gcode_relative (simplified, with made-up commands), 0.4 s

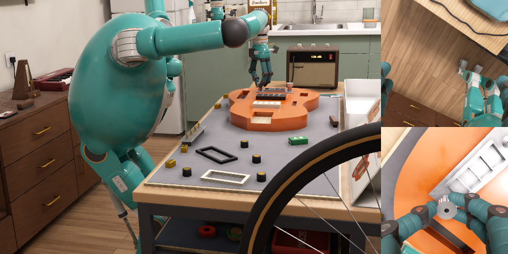R 477 31 944, 1 -1 -100, 62 -78 1, 12, tips 0 -15 144, 12 12 145, -12 16 146. L 289 453 1054, 0 0 -100, 34 -94 0, 126, tips 0 75 145, 12 -74 147, -12 -74 147. Base. Camera 468 -1771 1324, -14 95 -29, 99 13 -4

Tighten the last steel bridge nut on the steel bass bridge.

T1 G91 G1 X-1.0 Y-1.7 Z0.1 A0.0 B0.4 C-0.5 S16.8
T1 M100 (thumb) 0.0 -35.1 19.3
T1 M100 (index) 0.0 26.9 13.1
T1 M100 (middle) 0.0 30.5 14.2
